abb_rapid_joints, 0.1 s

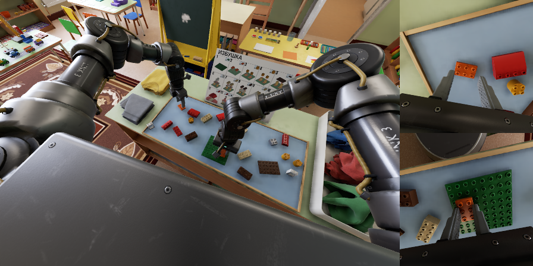R joints 94 -8 -126 105 -54 -6 -153, 398 -7 50, 0 -1 -100, 11 99 -1, 24. L joints 91 27 -123 70 -58 11 101, 616 314 58, 0 -1 -100, -57 -82 1, 46. Torso joints 727. Base. Camera 128 22 666, 47 16 -87, 33 -95 0
T_ROB_R: MoveAbsJ [93.6,-7.8,-125.9,105.4,-54.4,-6.2,-153.4], vmax, fine, tool0;
T_ROB_R: g_MoveTo 24.3;
T_ROB_L: MoveAbsJ [90.8,27.3,-123.4,70.4,-58.1,11.1,101.3], vmax, fine, tool0;
T_ROB_L: g_MoveTo 46.4;
Set_torso [726.5];
Set_base [0.0,0.0,0.0];

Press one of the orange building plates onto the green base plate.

T_ROB_R: MoveAbsJ [93.5,-7.8,-125.9,105.2,-54.4,-6.1,-153.4], vmax, fine, tool0;
T_ROB_R: g_MoveTo 0.0;
T_ROB_L: MoveAbsJ [90.7,27.3,-123.4,70.3,-58.1,11.1,101.3], vmax, fine, tool0;
